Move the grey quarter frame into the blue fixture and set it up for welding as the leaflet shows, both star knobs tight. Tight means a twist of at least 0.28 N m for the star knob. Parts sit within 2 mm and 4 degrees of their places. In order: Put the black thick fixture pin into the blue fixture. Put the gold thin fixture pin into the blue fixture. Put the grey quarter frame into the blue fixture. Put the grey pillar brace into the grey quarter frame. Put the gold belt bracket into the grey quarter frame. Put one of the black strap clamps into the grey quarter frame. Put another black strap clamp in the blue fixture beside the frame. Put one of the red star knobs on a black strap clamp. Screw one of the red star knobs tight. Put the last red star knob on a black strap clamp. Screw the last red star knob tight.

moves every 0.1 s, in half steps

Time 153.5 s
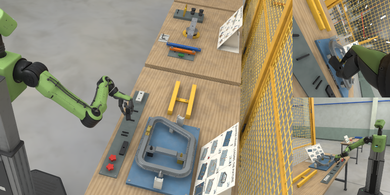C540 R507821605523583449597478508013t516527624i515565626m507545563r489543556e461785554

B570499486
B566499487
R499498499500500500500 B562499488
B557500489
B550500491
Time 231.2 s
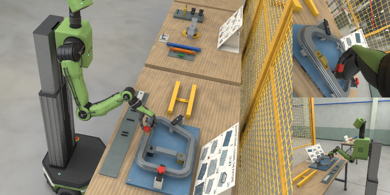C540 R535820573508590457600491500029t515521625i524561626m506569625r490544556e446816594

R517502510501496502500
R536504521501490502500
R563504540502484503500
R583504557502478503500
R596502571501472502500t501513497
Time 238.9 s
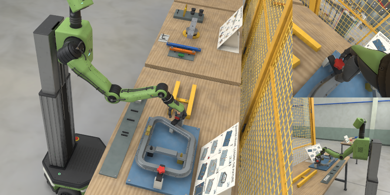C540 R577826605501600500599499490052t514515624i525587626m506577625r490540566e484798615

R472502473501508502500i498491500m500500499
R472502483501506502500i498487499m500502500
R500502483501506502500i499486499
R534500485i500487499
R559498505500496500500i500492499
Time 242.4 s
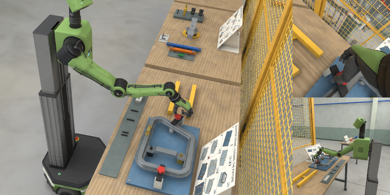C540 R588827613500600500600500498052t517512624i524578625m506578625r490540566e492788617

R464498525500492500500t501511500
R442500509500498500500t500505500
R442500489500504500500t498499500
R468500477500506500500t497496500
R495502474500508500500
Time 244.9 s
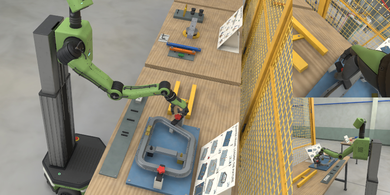C540 R580827614500600500600500500044t518520624i524578625m506578625r490540566e487795619

R468500477500506500500t497496500
R497502472500508500500
R504502462500510503500t499498500
R498502454501512502500m499496499
R489502456500512500500
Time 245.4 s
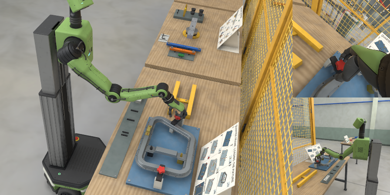C540 R578827607501600500600499492051t515516624i526584625m507579625r490540566e484798616

R482502463500510500500i498495500m499496499
R485502476i497491500m500499500
R492502489501504502500i498488500m500501500
Ri499487500
Ri499487499
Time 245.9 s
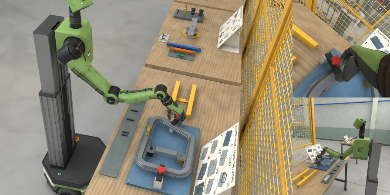C540 R576827602501600500599499487050t515515624i523583626m506578625r490540566e482799613

R498502504i499487499
R487502502i500488499
R476502501i501489499
R492502493500502503500
R526502485501504502500
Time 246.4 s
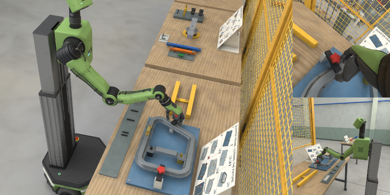C540 R575827601500600500599500485045t515515624i523572625m506578625r490540566e481800613

R554500499500500500500
R565500523500490500500i500504500
R546500538500488500500i500507501
R513498538500490500500i500507501
R501498534499490498500
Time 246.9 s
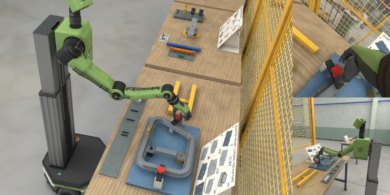C540 R585827607499600500600501493051t511512624i523577626m506578625r490540566e490791614

R507498532499492498500t504505500i500502500
R519500528502494499500t505506500
R528500524502496499500t506508500
R510500523500494500500t505511500
R476500528500492500500t502512499
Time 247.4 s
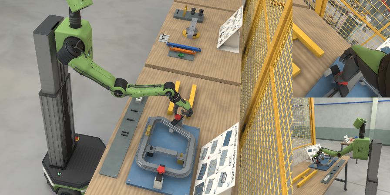C540 R587827614499600500600501499048t517515625i523578625m506578625r490540566e492788617

R448500517t501509499
R438500494500502500500t499501500
R458500477500506500500t498497500
R488502474500508500500t497496501
R504502465500510500500t498497500m499497500
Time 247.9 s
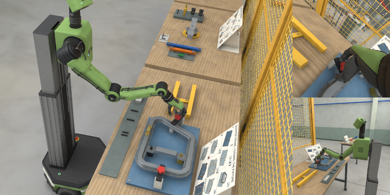C540 R578827612501600500600499496049t515516624i523578625m507582625r490540566e483798618

R501502454500512500500t499498500m499495500
R492502453501512502500m499495500
R484502459500512503500m499495500
R476500471i499492499m499496499
R470500483500506500500i499493499m500499499
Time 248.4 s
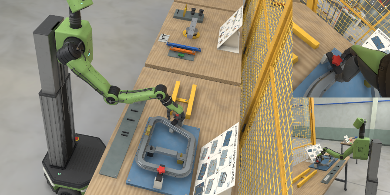C540 R575827603500600500599500488050t515515624i524584625m506576625r490540566e482799614

R491500484500506500500i499491499m500501500
R526500481500506500500i500490499m500502500
R555498496500500500500i500492500
R565500523500490500500i500501501m500501500
R546500541500488500500i500504501
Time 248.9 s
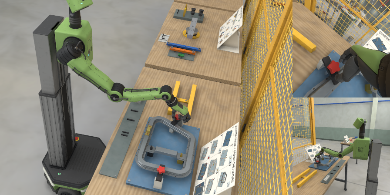C540 R585827603500600500599500489046t515515624i523575625m506578625r490540566e488793613

R515498539500490500500
R501498534499490498500
R507500535499490498500t506503500
R520500530502494499500t507505500
R530500523502496499500t508507500
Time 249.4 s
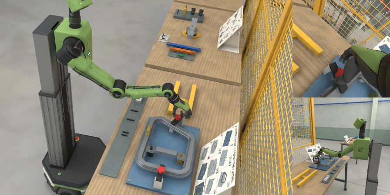C540 R586827611500600500600500496055t513508624i523578625m506578625r490540566e491790617

R508498521500494500500t506510500
R473500528500492500500t502512500
R446500515t500508500
R438500494500502500500t497500500
R459500478500506500500t497497500
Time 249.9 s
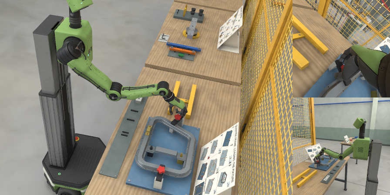C540 R578827614500600500600500499045t517519624i523578625m506579625r490540566e485797619

R488502474500508500500t497496500
R504502465500510500500
R501502454501512502500m499496500
R492502453501512502500m499495500
R484502459500512500500
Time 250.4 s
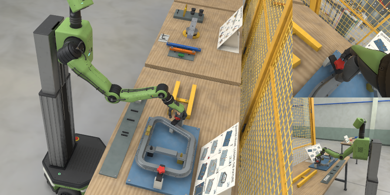C540 R578827605500600500599500490050t515516624i524582626m506580626r490540566e484798615

R476502471500508500500i499494499m499495499
R470500483498506501500i499493499m500499499
R491500482500506503500i498490499m500501500
R524500475501506502500i498486499
R550498490500500500500i498486499
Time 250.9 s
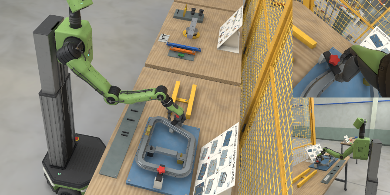C540 R578828600500600500599500485046t515515624i523575625m506578625r490540566e483798612

R563498520500492500500i500496500m500501500
R547500542500488500500i501503501
R517500542499488498500i501505501
R502498536499490498500
R508500537502492499500t511505501i500502500
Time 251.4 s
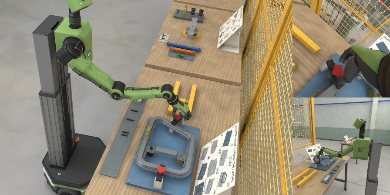C540 R585827607500600499600500495053t504510623i524577625m506578625r490540566e489791615

R521500534502494499500t514506501
R530498530502496499500t517510501
R511498532502496499500t521516501
R482498539502494499500t524523501
R454502519t512517499
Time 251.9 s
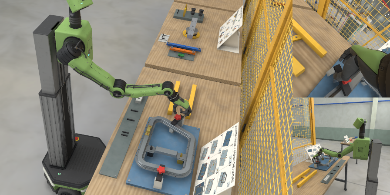C540 R585827616500600500600500501044t523520624i524578625m506578625r490540566e490791619

R440502490500502500500t497501500
R454498469500508500500t492495501
R486500468500510500500t492494501
R504502465500510500500t495496500
R500502457500512500500m499493499
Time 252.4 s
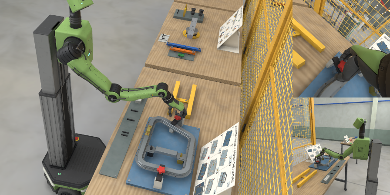C540 R578828610500600500600500495049t516516625i524579625m506582626r490540566e484798617

R493498458500512500500m500494499
R483500460501512502500m499492499
R475500474501508502500i499496500
R470502480498506501500i497491500m500500501
R489502478498506501500i496485500m500503500
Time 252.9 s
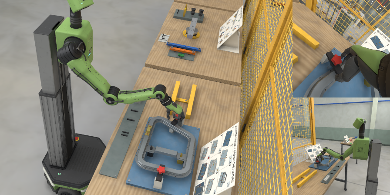C540 R575828602500600500599500486051t515515624i524586626m506576625r490540566e481800614

R519502476i498482499m500503500
R539496498493490500500i500493499
R537500535484466502500i501502500
R521502552474450499500i501504501
R507500542466442495500i501504500
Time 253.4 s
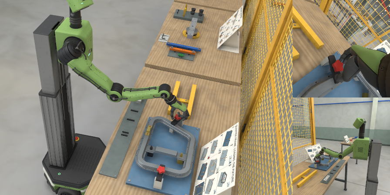C540 R581828606502599486599500511047t515515624i524577625m506578625r490540566e486795615

R496500525464444492500i500502500
R495502514464450489500
R498502507470462490500
R496502505478474491500
R497500502487484492500
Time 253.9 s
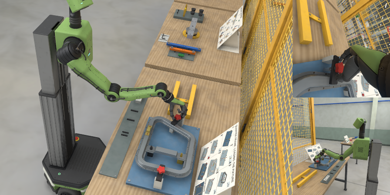C540 R581828608519591464589500546048t515515624i524578625m506578625r490540566e482799620

hold
R500500497497498500500
R502500499
hold
hold
hold
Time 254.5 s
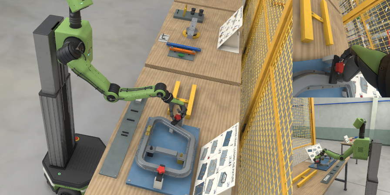C540 R581828608520590462588500548048t515515624i524578625m506578625r490540566e482800620

hold
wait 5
Rt500505500i500495500m500495500
hold
Rt500505500i500495500
Rt500504500i500496500m500495500
